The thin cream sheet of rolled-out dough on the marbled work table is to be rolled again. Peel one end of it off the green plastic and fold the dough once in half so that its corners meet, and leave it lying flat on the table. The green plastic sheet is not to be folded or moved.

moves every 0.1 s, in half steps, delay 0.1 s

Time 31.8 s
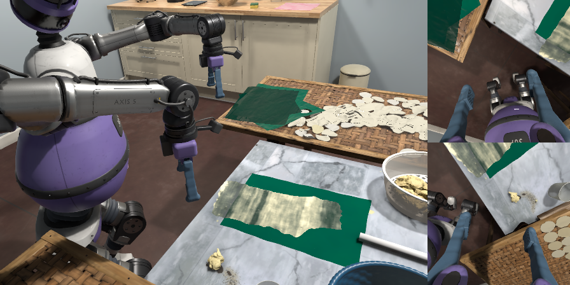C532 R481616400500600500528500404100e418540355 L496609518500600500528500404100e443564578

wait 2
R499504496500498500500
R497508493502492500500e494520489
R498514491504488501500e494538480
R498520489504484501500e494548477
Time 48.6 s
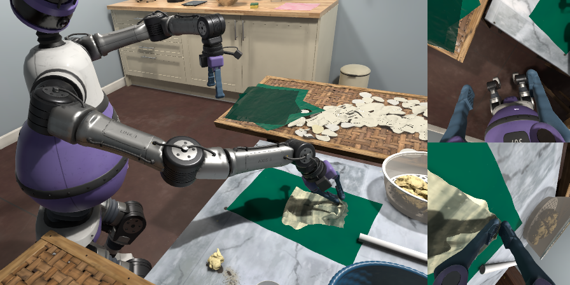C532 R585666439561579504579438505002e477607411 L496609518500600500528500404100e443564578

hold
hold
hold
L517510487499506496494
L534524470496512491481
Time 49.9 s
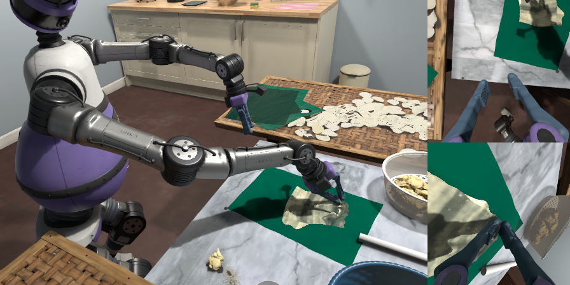C532 R586666439562579504579438505002e477607411 L524637491528594483481487403033e448580554

L542586441498530467500
L537584446498530467488
L529576455498526469500
L521566463499520471494
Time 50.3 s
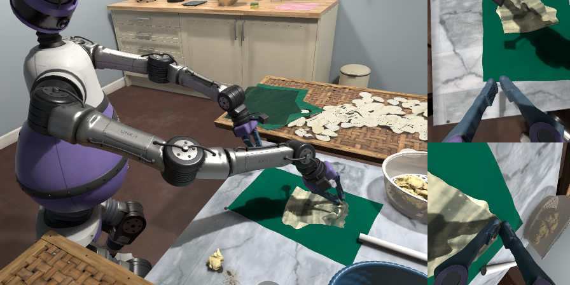C532 R586666439562579503579438505002e477607411 L533655478544586473457493410005e446593542

L513550474500516480500
L507532483501510486500
L503516493500504492500
hold
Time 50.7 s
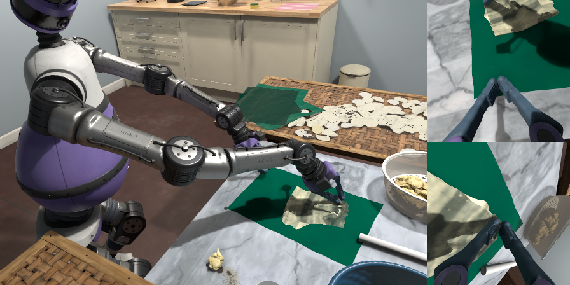C532 R586666439561579504579438505002e477607411 L535665473552579468448500415000e443601536

hold
hold
L500502500
L502508500
L500510500500502500500
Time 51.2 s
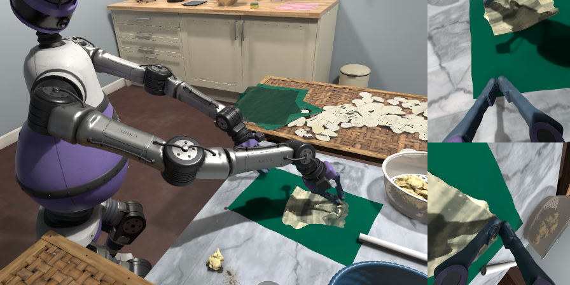C532 R586666439562579503579438505002e477607411 L535666473552579468447500415000e443602536

L498510500
L500510500e493514495
L500510500e493516495
L498510502e496508497
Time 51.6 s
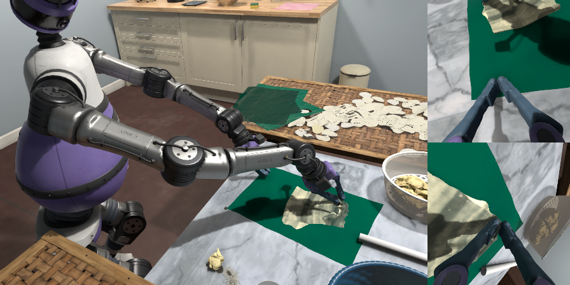C532 R585666439562579504579438505002e477607411 L535668473552579467447500415000e442604535

L498512502
L500502500
hold
hold
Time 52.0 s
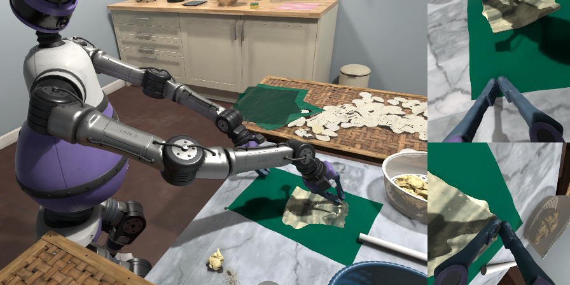C532 R586666439562579504579438505002e477607411 L535668473552579467447500415000e442605534

hold
hold
hold
R504500501503502496500 L498502502
R508500500505504495500
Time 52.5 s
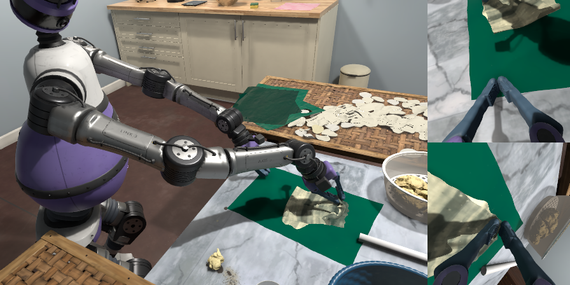C532 R586666439562578504578438504002e477607411 L535668473552579467447500415000e442604534

R512500500505508493500
R516498501508510489500
R516500499508508489500
R516500499508508491500
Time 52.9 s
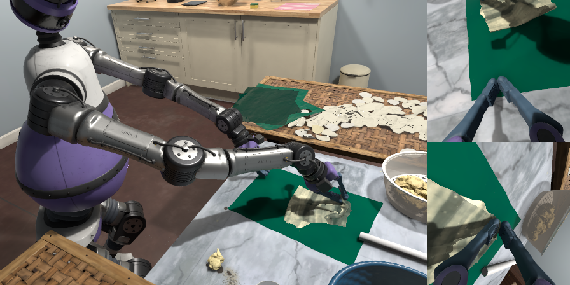C532 R588666439567574504574433497002e477608412 L535668473552579467447500415000e442605535

R515500499507508493500
R512500500505506493500
hold
R502502500
